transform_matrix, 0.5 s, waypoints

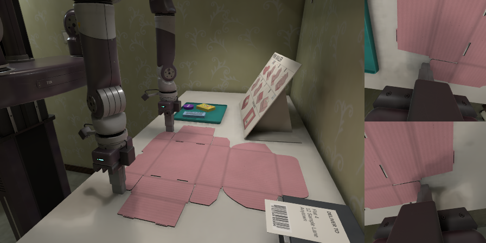R 361 -164 12, -1 -1 -100, -1 -100 1, 0. L 363 209 12, 0 1 -100, -1 -100 -1, 0. Base. Camera 647 -552 365, -27 89 -37, 96 28 -3
right matrix: 1.000 -0.015 -0.009 0.361 -0.015 -1.000 -0.010 -0.164 -0.009 0.010 -1.000 0.012; gripper: 0.000
left matrix: 1.000 -0.007 0.001 0.363 -0.007 -1.000 0.011 0.209 0.001 -0.011 -1.000 0.012; gripper: 0.000
base: 0.000 0.000 0.000

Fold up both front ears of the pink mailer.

right matrix: 1.000 -0.012 -0.011 0.363 -0.012 -1.000 -0.001 -0.147 -0.011 0.001 -1.000 0.052
left matrix: 1.000 -0.006 0.002 0.366 -0.006 -1.000 0.002 0.190 0.002 -0.002 -1.000 0.052
